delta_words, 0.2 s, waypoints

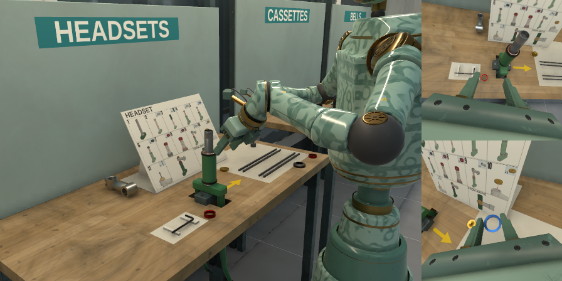R 89 411 1432, -72 70 -1, -1 0 100, 37. L 37 325 954, -46 76 46, 72 1 69, 52. Base. Camera 1349, 0 30 95, 100 1 0

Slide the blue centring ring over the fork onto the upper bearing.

R left 2 up 19 near 51 ccw 6 close 36 L right 0 B500500500
